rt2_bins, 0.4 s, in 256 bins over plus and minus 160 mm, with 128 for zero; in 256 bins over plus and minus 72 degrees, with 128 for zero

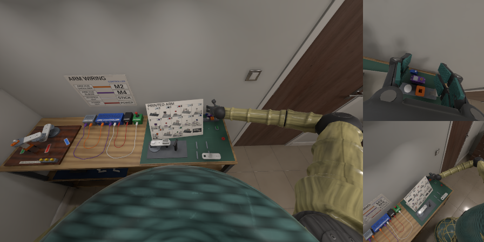R 845 -205 140, 77 5 -63, 7 -100 1, 66. Head 4 52. Camera 125 4 884, 61 4 -79, 7 -100 0

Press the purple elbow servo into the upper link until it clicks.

0 135 129 120 128 127 130 106 128 128
